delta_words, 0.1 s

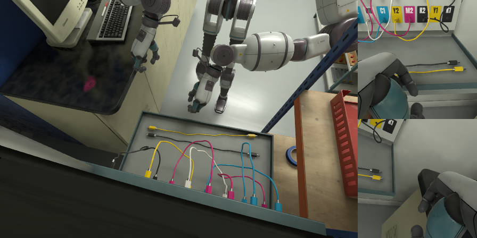R -179 574 571, -3 100 2, -69 0 -72, 16, tips 24 33 133, 25 84 136, 9 55 93. L -1 691 437, -51 86 3, 2 -2 100, 6, tips 24 -39 133, 27 -77 135, 8 -54 93. Base. Camera 1539, -7 88 46, 100 7 0

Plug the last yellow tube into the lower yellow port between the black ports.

R down 1 tipaway 0 open 1t500500500i500501499m500500500 L left 51 down 4 near 19 cw 1 tipleft 7t500499500i500500500m500500500 B500500500
